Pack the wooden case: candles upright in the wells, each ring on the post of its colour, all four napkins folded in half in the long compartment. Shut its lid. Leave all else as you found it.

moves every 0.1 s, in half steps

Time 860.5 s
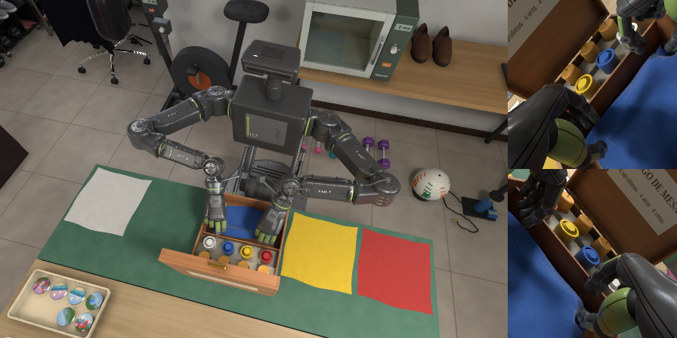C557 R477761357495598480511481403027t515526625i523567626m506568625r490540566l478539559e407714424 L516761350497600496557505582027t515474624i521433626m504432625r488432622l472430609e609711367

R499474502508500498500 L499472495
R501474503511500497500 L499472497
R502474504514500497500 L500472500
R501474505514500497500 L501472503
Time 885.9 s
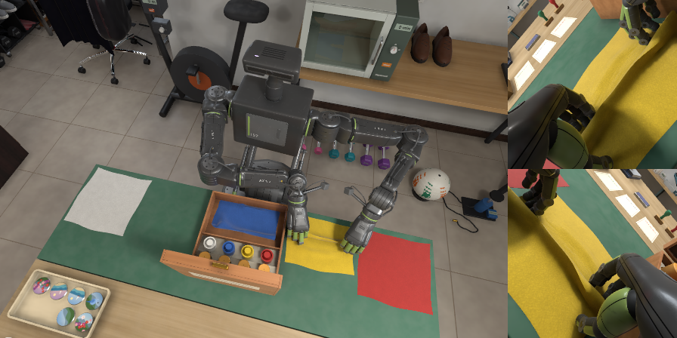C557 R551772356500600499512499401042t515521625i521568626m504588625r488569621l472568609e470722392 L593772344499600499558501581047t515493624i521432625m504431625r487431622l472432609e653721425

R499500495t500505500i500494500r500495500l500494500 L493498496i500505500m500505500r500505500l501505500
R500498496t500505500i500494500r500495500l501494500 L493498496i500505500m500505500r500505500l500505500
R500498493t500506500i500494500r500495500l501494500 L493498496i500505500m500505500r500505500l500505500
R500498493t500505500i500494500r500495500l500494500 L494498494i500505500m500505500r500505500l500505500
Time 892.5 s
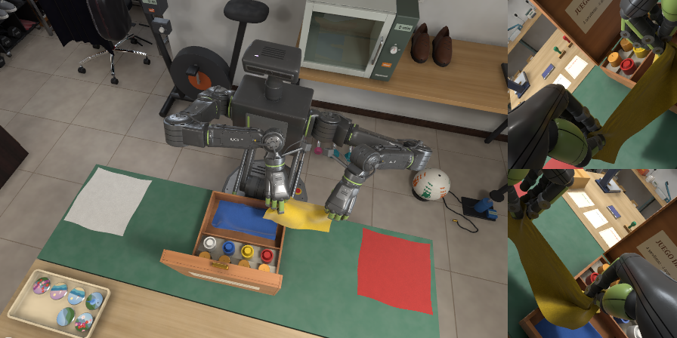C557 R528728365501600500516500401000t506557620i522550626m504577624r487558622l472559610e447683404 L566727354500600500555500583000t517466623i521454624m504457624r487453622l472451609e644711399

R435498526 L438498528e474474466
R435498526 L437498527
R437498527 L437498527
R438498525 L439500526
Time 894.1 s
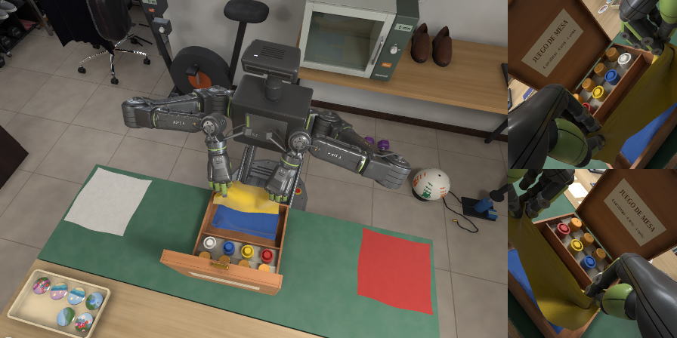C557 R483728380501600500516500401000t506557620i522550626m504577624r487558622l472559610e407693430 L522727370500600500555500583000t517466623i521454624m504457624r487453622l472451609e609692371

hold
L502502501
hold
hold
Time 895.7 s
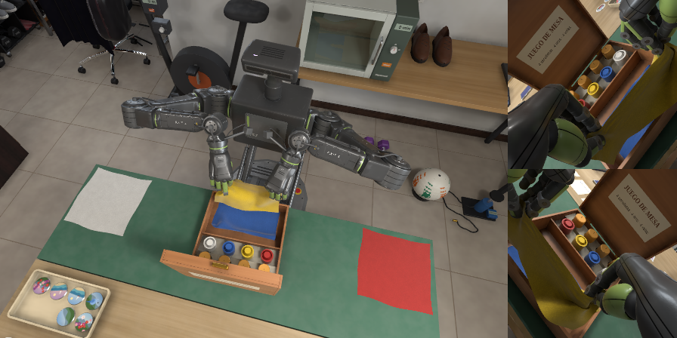C557 R484732384500600500516500401000t506557620i522550626m504577624r487558622l472559610e407694430 L523731374500600500555501583000t517466623i521454624m504457624r487453622l472451609e610693371

R506524520 L509528520
R506528518 L507530519
R503528514e496506502 L505530515
R500528504 L503530507
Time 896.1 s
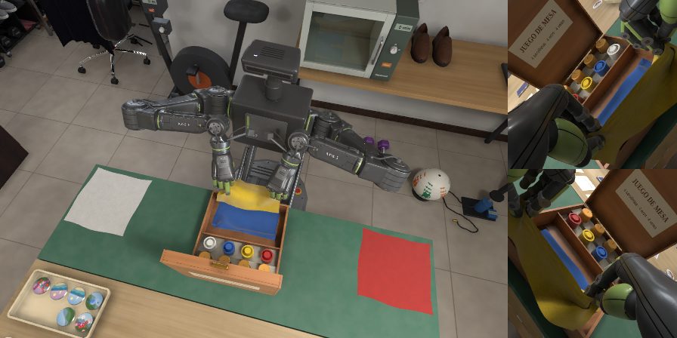C557 R485738387499600500516500401000t506557620i522550626m504577624r487558622l472559610e407695430 L524737377500600500555501583000t517466623i521454624m504457624r487453622l472451609e610695371

R499524495 L500528496
R497520482 L498524485
R495516474 L497520475
R493516473 L496516472
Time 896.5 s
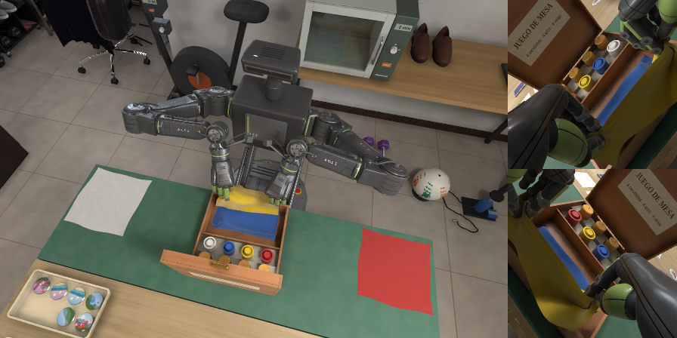C557 R485743383499600501516501401000t506557620i522550626m504577624r487558622l472559610e407698429 L523741373500600500556500583000t517466623i521454624m504457624r487453622l472451609e610699370

R493516473 L495518474
R495518474 L496522476e505512499
R494520475 L497524477
R495522478 L496524479
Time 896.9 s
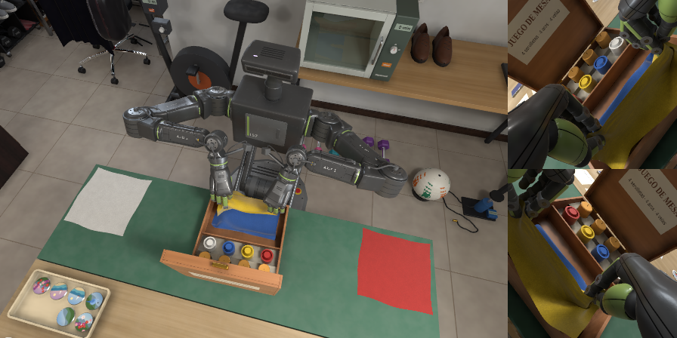C557 R483747377499600501516501401000t506557620i522550626m504577624r487558622l472559610e407701427 L522746367500600500555500583000t517466623i521454624m504457624r487453622l472451609e611701369

R495524481 L496526479
R495526481 L497530482
R496528484 L498530485
R496528484 L499530486
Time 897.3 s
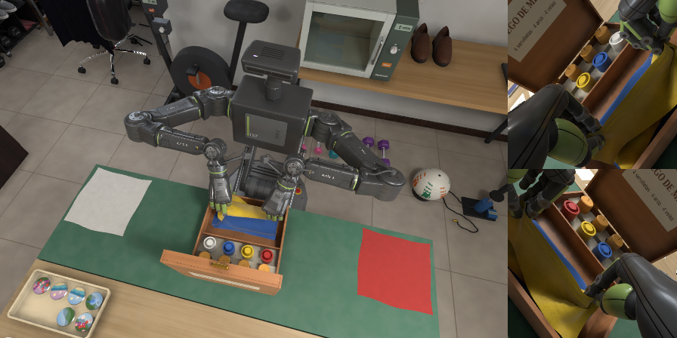C557 R482753374500600501516501401000t506557620i522550626m504577624r487558622l472559610e407705426 L521752363500600500555500583000t517466623i521454624m504457624r487453622l472451609e611705368

R497530486 L498532487
R497530486 L498532487
R497530486e497512498 L499532490
R497528489 L501532491
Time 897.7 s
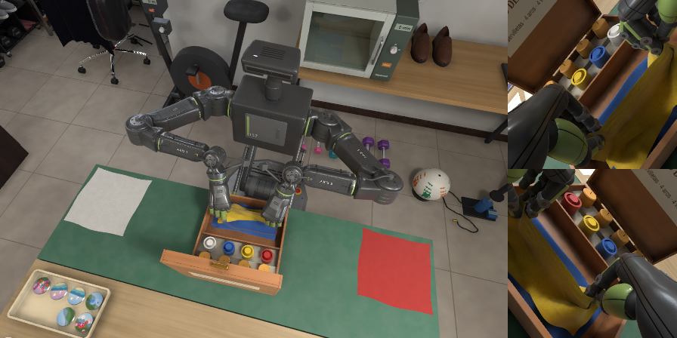C557 R482759370500600501516501401000t506557620i522550626m504577624r487558622l472559610e407709425 L520758360500600500556500583000t517466623i521454624m504457624r487453622l472451609e611709367

R498526492 L501530491
R499524495 L500526496
R498520496 L501524498
R499516497 L501520498
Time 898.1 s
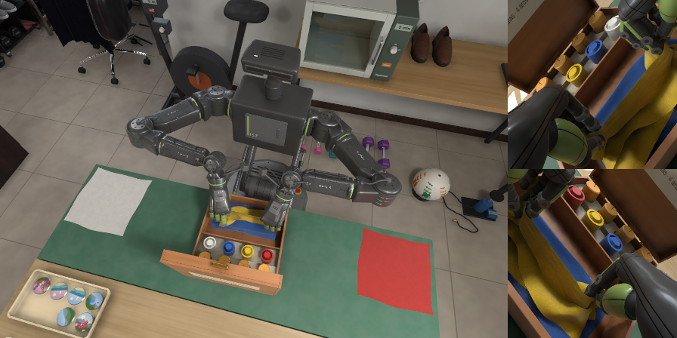C557 R481764369500600501516501401000t506557620i522550626m504577624r487558622l472559610e407712425 L520764359500600500556500583000t517466623i521454624m504457624r487453622l472451609e610712367

R499512497 L503514499
R500508500 L502508501
hold
hold
R500498500
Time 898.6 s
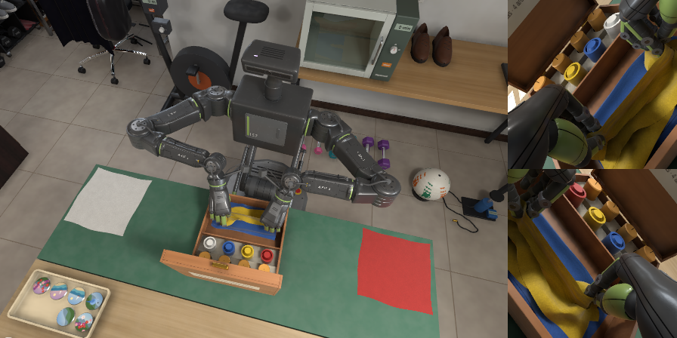C557 R481766369500600500516501401000t506557620i522550626m504577624r487558622l472559610e407713424 L520765359500600500555501583000t517466623i521454624m504457624r487453622l472451609e610713367

R500496500 L503500502
R499488502 L502490504
R500476504 L503478507
R501464505 L503468507e502476504
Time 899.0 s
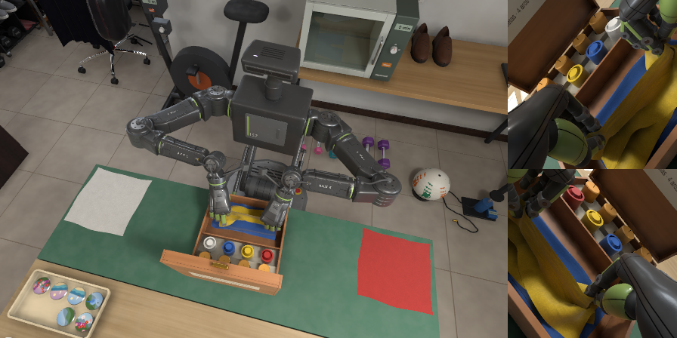C557 R481763369500600501516501401000t506557620i522550626m504577624r487558622l472559610e407712425 L520762359499600500555500583000t517466623i521454624m504457624r487453622l472451609e610712367

R501456505 L505460508
R503452507 L504454509
R502448508 L504450509
R501446510 L504448509
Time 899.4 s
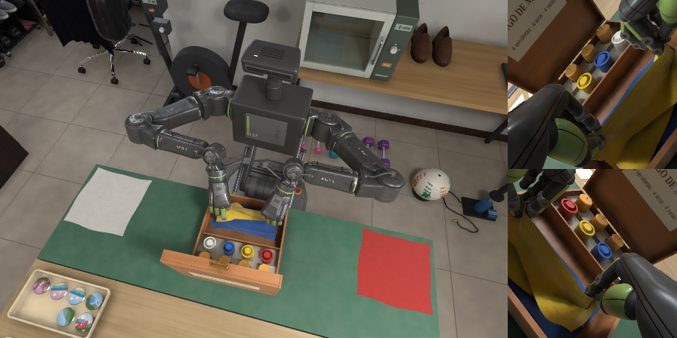C557 R482753371500600500516500401000t506557620i522550626m504577624r487558622l472559610e407707425 L520751361500600500555501583000t517466623i521454624m504457624r487453622l472451609e611706368

R503446511e502464508 L506450513
R504450516 L506452518
R504450521 L507454523
R504450524 L506454525
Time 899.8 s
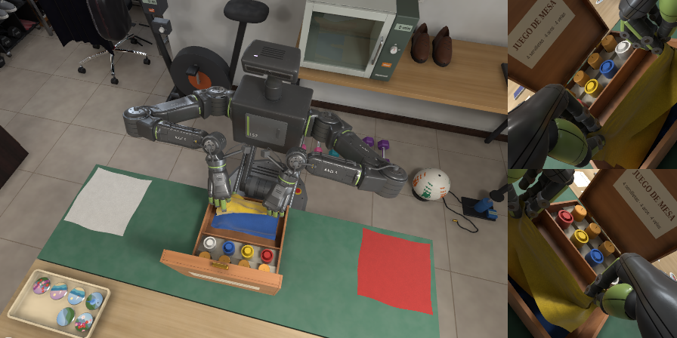C557 R483742374500600500516500401000t506557620i522550626m504577624r487558622l472559610e407700427 L521741364499600500555501583000t517466623i521454624m504457624r487453622l472451609e611701369

R504450524 L506454525
R506450525 L509452524
R506452525 L508454526e505470510
R507456527 L508458529e503470511
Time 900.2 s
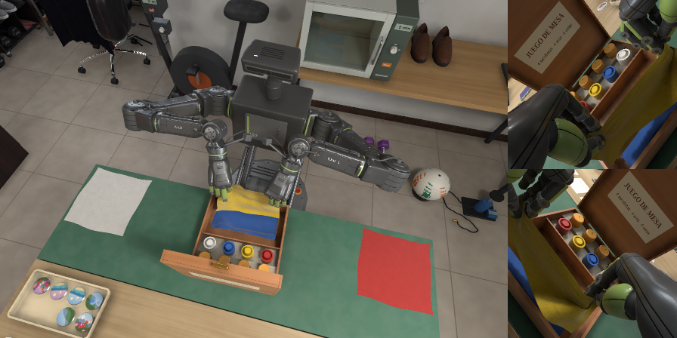C557 R484732379500600500516500401000t506557620i522550626m504577624r487558622l472559610e408695429 L522731369499600500555501583000t517466623i521454624m504457624r487453622l472451609e611695371

R506462532 L508464533e503472511
R508474540 L511476540
R509484547 L513488548
R511490551 L514494550
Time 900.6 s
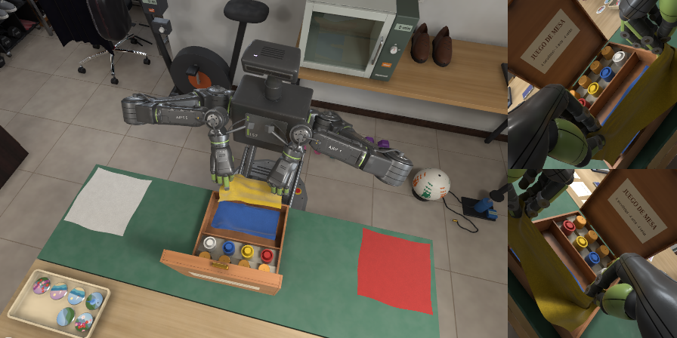C557 R485728388500600500516500401000t506557620i522550626m504577624r487558622l472559610e408691431 L524727378499600500555501583000t517466623i521454624m504457624r487453622l472451609e611690373

R511492551 L514496550
R510496548 L513498548
R510504546 L511504547
R508518537e498492508 L509518536
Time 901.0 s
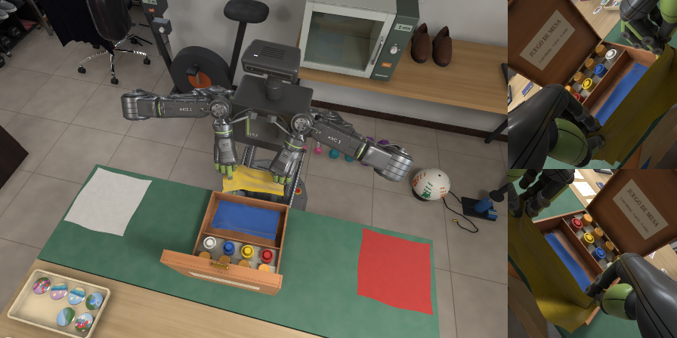C557 R488728398499600500516500401000t506557620i522550626m504577624r487558622l472559610e408688433 L527727388499600499555501583000t517466623i521454624m504457624r487453622l472451609e610686374

R505528526 L505518519
R502522515 L503510507
hold
hold
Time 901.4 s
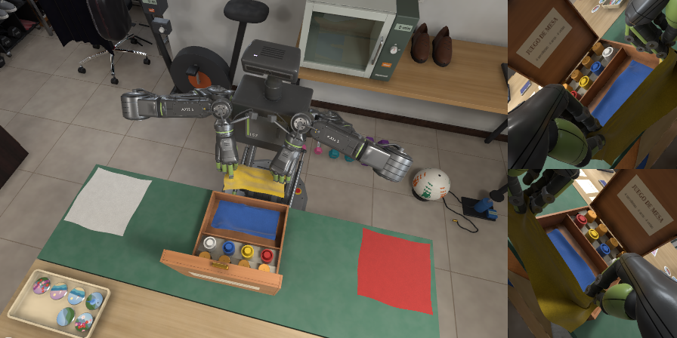C557 R488732400500600500516500401000t506557619i522550626m504577624r487558622l472559610e408688434 L527729389499600500555501583000t517466623i521454624m504457624r487453622l472451609e609686374

hold
hold
hold
hold
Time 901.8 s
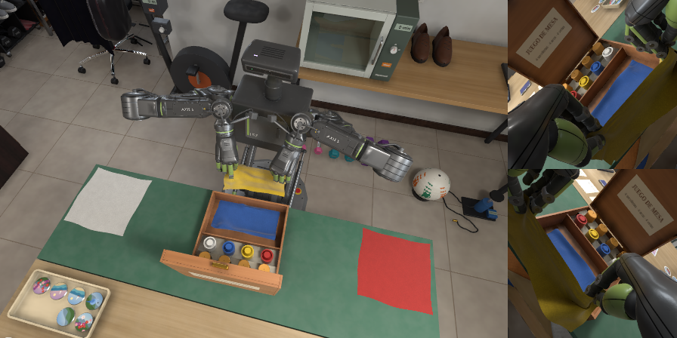C557 R488732400500600500516500401000t506557619i522550626m504577624r487558622l472559610e408688434 L527729389499600500555501583000t517466623i521454624m504457624r487453622l472451609e609686374

hold
hold
hold
hold
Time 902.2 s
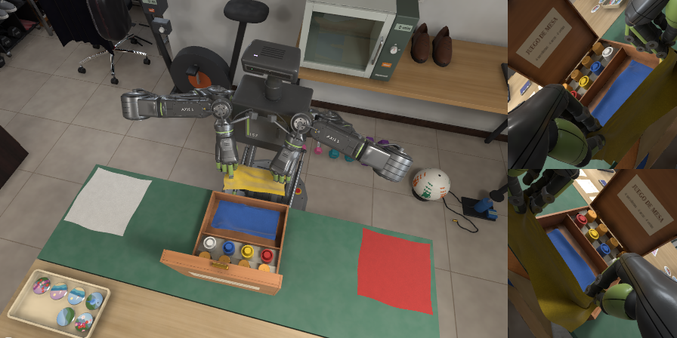C557 R488732400500600500516501401000t506557619i522550626m504577624r487558622l472559610e408688434 L527729389499600500555501583000t517466623i521454624m504457624r487453622l472451609e609686374

hold
hold
hold
R499504497503500499500 L502508497505500499500
R499510495507500497500 L501514494508500498500
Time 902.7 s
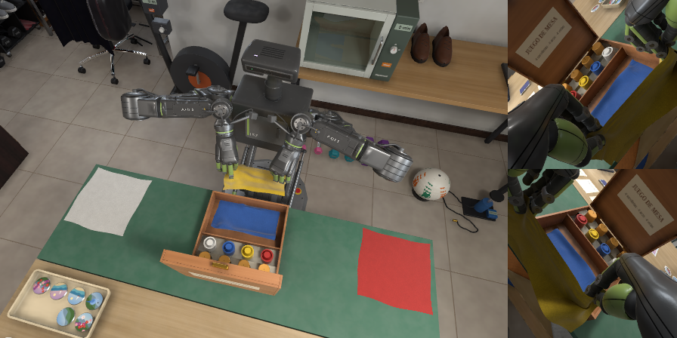C557 R488732400500600501516501401000t506557619i522550626m504577624r487558622l472559610e408688433 L527729389500600501555499583000t517466623i521454624m504457624r487453622l472451609e609687374

R498514492511498497500 L501520491511500497500
R497518489514498497500 L500524488514502497500
R497522486514500497500 L500530488516502496500
R497528486513500498500 L501532487514500497500
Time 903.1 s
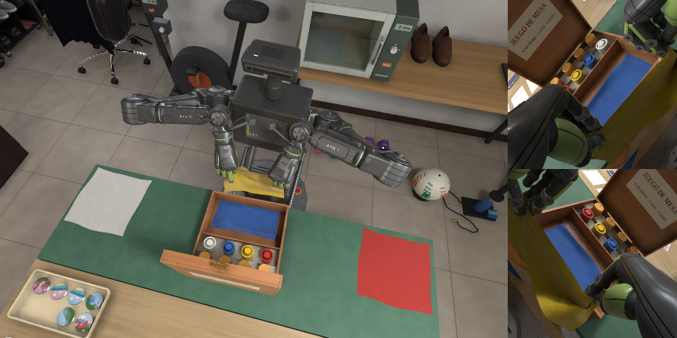C557 R488736398502599510516510402000t506557619i522550626m504577624r487558622l472559610e407692432 L526734387502599510556490583000t517466623i521454624m504457624r487453622l472451609e610692372

R496530484508500498500 L500534484508500498500
R496532479 L498536480
R493528473497500501500 L496532476
R490522466493500503500 L494526471495500501500
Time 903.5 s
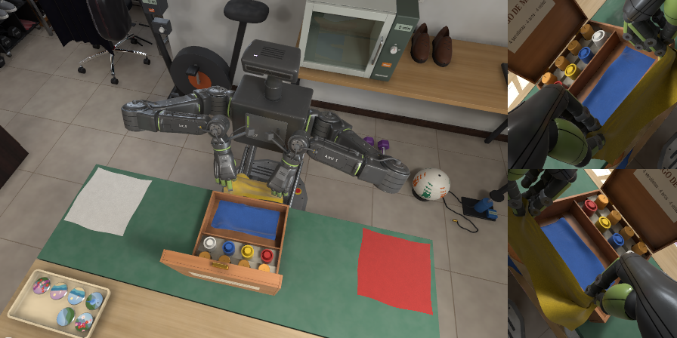C557 R487743394503599513516512402000t506557619i522550626m504577624r487558622l472559610e406697430 L526741383503599514555487582000t517466623i521454624m504457624r487453622l472451609e611697370

R492518463492500502500 L495522466492500502500
R492518463489498503500 L495522466490500501500
R492520463489498503500 L496524465489502503500
R491518464487500502500 L493524465487502502500e505512499
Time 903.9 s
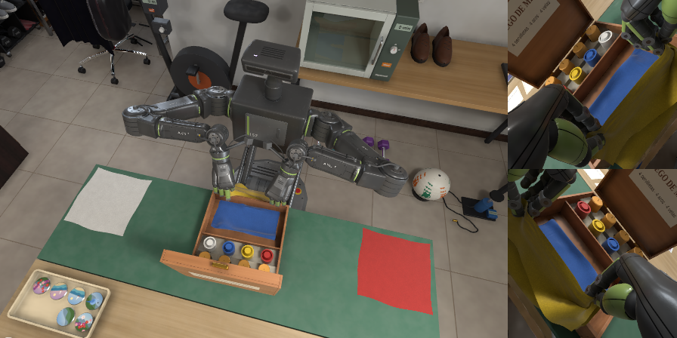C557 R485747385501600507516506402000t506557619i522550626m504577624r487558622l472559610e406701428 L524746375501600507556494583000t517466623i521454624m504457624r487453622l472451609e611701369

R491520464487500502500 L495524466486500503500
R490520463486500503500e503512495 L494524468486500503500
R491522464488500504500 L494526468489500503500
R492522463489500503500 L495526466490500501500
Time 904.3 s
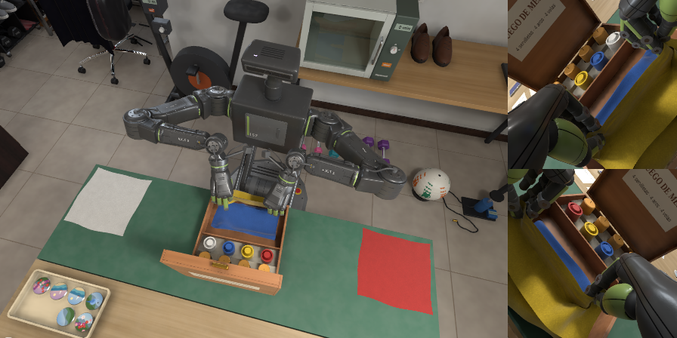C557 R483752377499600498516498401000t506557619i522550626m504577624r487558622l472559610e406704427 L522751367499600498555502583000t517466623i521454624m504457624r487453622l472451609e611704369

R493522465490500501500 L495526466490500501500
R493524465489500503500 L495526466491500504500
R491524464489500503500 L494526468492502502500
R493522465490500501500 L495526469492502502500
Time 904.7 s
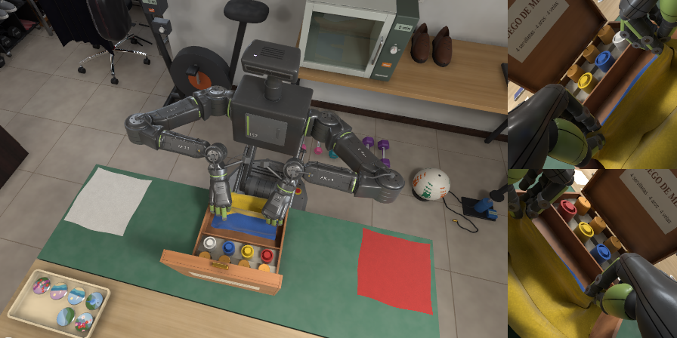C557 R482757369498600491516491402000t506557619i522550626m504577624r487558622l472559610e406709426 L520756360498600491555508583000t517466623i521454624m504457624r487453622l472451609e611708368

R492520467492500502500 L494524471492500502500
R494518471492500502500 L496518472492500502500
R494514475493500500500 L496516476493500500500
R495510478495500501500 L498514480495500501500
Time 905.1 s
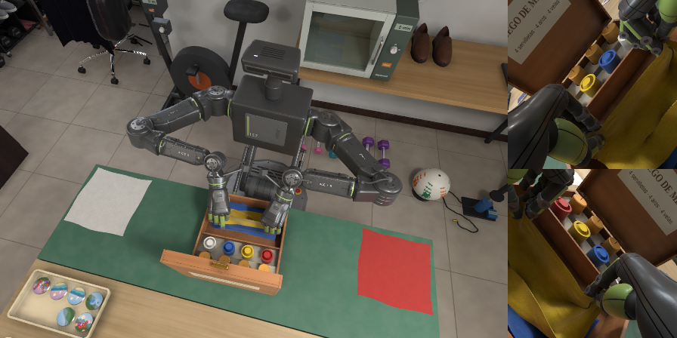C557 R481761363497599486516486402000t506557619i522550626m504577624r487558622l472559610e406712425 L519760353497599486555514582000t517466623i521454624m504457624r487453622l472451609e611712367

R494508482495500501500 L498512485
R497506486 L498508487497500501500
R498504492e501498498
L503504499
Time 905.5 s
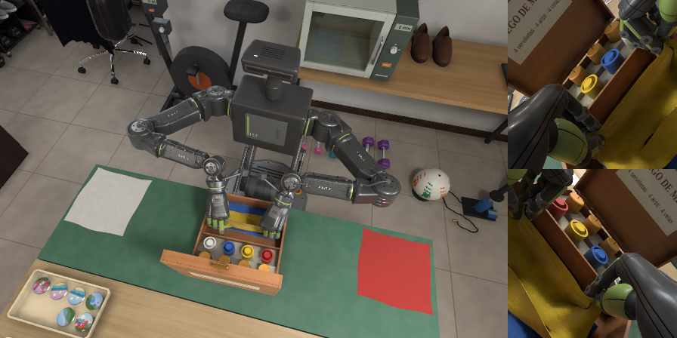C557 R480763360497599484516485403000t506557619i522550626m504577624r487558622l472559610e407713424 L518762350496599484555516582000t517466623i521454624m504457624r487453622l472451609e610713367

hold
hold
R501482503502500501500 L502486504503502499500
R501464505503500499500 L503468507505502499500
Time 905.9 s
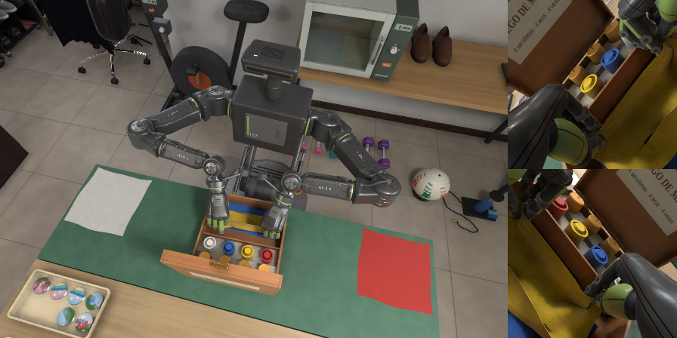C557 R480762360496599484516485402000t506557619i522550626m504577624r487558622l472559610e407712424 L518761350496599485555515582000t517466623i521454624m504457624r487453622l472451609e611713367

R504448509507500497500 L504452509507500497500e502468504
R503440511508500498500 L504444512508500498500e500458507
R502436513508500498500 L503440514508500498500e500460507
R504438516508500498500 L505440515508500498500
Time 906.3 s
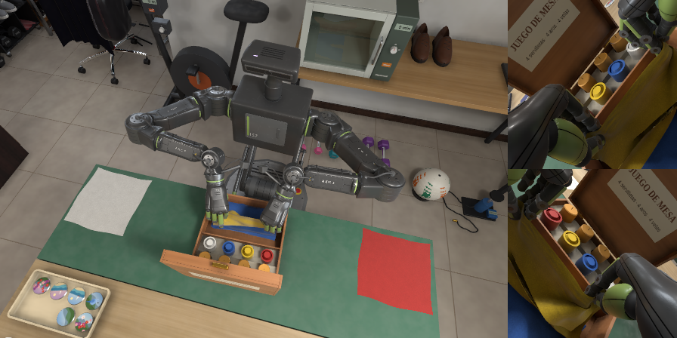C557 R480750362498599489516490402000t506557619i522550626m504577624r487558622l472559610e407706425 L519750352497599490555510583000t517466623i521454624m504457624r487453622l472451609e611705368

R505442522508500498500 L508444521508500498500
R507444527508498498500 L508448529508502498500
R506444532507498500500e505462510 L508448533508502498500
R507444535507500500500 L510448534507500497500
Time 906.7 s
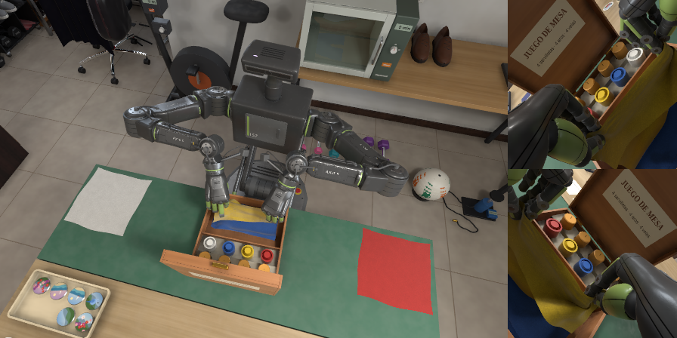C557 R481739368499600495516495401000t506557619i522550626m504577624r487558622l472559610e408699427 L520738358498600496555505583000t517466623i521454624m504457624r487453622l472451609e611699370

R509446536507500500500 L510450534507500497500
R509448536508500498500 L510452534508502498500
R510460541507500497500 L511462540508502498500
R509474550505500499500 L513472548508500498500
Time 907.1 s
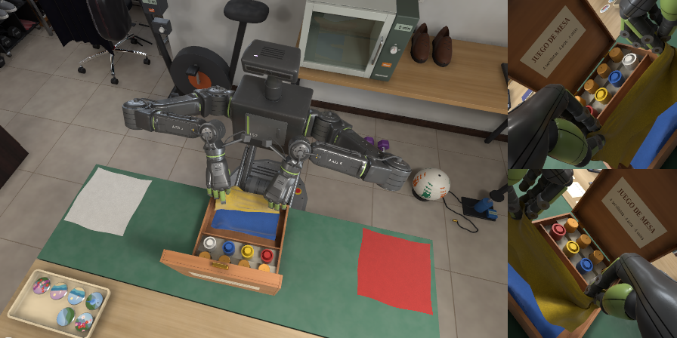C557 R483729375501600500516500401000t506557619i522550626m504577624r487558622l472559610e408693429 L522728365499600500556500583000t517466623i521454624m504457624r487453622l472451609e611694371

R511484556507500500500 L513482555507500497500
R513488559508500498500 L514490558507500497500e503478511
R512494561508500498500 L516498559509500496500
R511500558508500498500e498484515 L515504556511502497500
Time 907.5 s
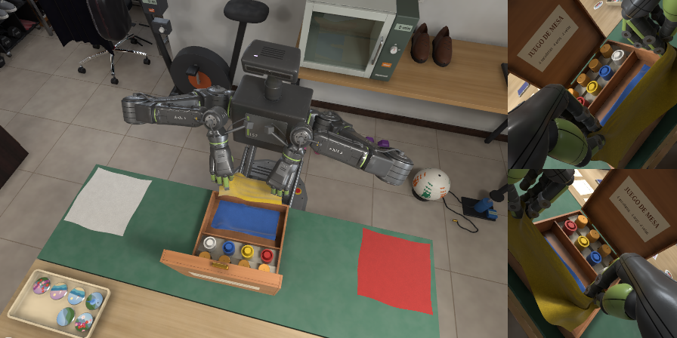C557 R486727388502600505516505401000t506557619i522550626m504577624r487558622l472559610e408690432 L525726377501600506555495583000t517465623i521454624m504457624r487453622l472451609e611689373

R509516550510500499500 L512518549511502497500
R508530540513498498500 L511532540511500497500
R504544524511498497500 L507546523511500497500
R500548507508500498500 L503550507508500498500
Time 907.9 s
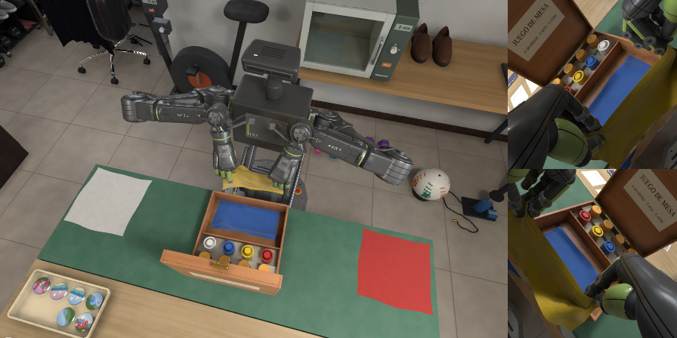C557 R487732396503599512516512402000t506557619i522550626m504577624r487558622l472559610e407690433 L526731385502599513555488583000t517465623i521454624m504457624r487453622l472451609e611690373

R498542499 L501544498507500497500
R499530497504500500500 L502532497
R500518493502500501500 L501520494
R498510487497500501500 L500512488499502502500
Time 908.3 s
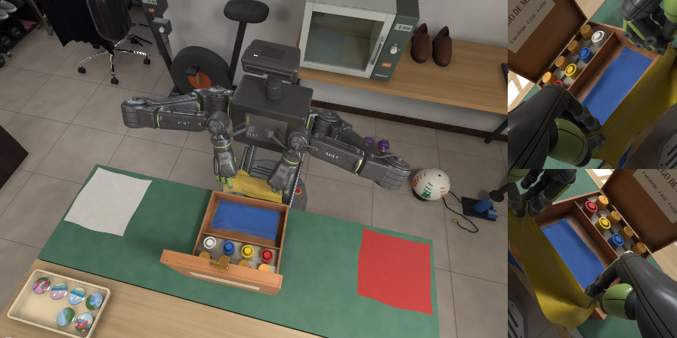C557 R487739396503599515516515402000t506557619i522550626m504577624r487558622l472559610e407694431 L526738385503599515555485582000t517465623i521453624m504457624r487453622l472451609e611694371

R494508482495500501500 L499510483496502502500
R495510478495500501500 L498512480495500501500
R494512475495500501500 L497514477493500500500
R494510475493500500500 L496514476
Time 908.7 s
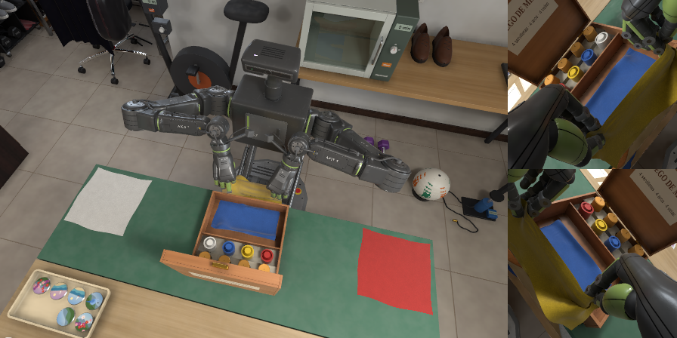C557 R486742391502599512516511402000t506557619i522550626m504577624r487558622l472559610e406696430 L525741380502599511555489583000t517465623i521454624m504457624r487453622l472451609e611696371

R494508475493500500500 L496512476495500501500
R494508475493500503500 L496510476493500500500
R493508473493500503500 L497510475493500500500
R493506473493498500500 L497508475495502501500
